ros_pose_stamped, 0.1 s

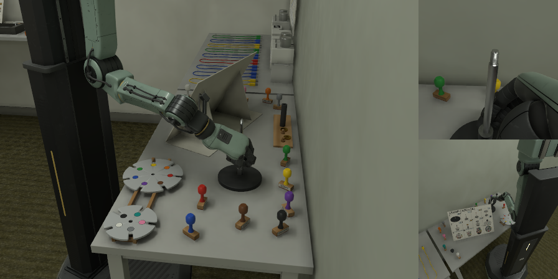R 485 85 76, -3 49 -87, 100 5 -1, 13, tips 18 40 148, 31 72 150, 8 73 149, -13 52 68. Base. Camera 956 -895 728, -45 76 -47, 86 51 0
pose: {position: {x: 0.4847, y: 0.0854, z: 0.0764}, orientation: {x: -0.666, y: -0.701, z: -0.174, w: 0.188}}
gripper: {position: 0.0134}
thumb: {thumb_x: 0.0181, thumb_y: 0.0400, thumb_z: 0.1481}
index: {index_x: 0.0310, index_y: 0.0720, index_z: 0.1500}
middle: {middle_x: 0.0084, middle_y: 0.0730, middle_z: 0.1492}
ring: {ring_x: -0.0135, ring_y: 0.0519, ring_z: 0.0676}
base: {forward: 0.0000, left: 0.0000, turn_left: 0.000}

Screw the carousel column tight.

pose: {position: {x: 0.4855, y: 0.0871, z: 0.0765}, orientation: {x: -0.676, y: -0.690, z: -0.179, w: 0.186}}
gripper: {position: 0.0005}
thumb: {thumb_x: 0.0222, thumb_y: 0.0557, thumb_z: 0.1432}
index: {index_x: 0.0299, index_y: 0.0642, index_z: 0.1470}
middle: {middle_x: 0.0080, middle_y: 0.0661, middle_z: 0.1464}
ring: {ring_x: -0.0135, ring_y: 0.0523, ring_z: 0.0676}
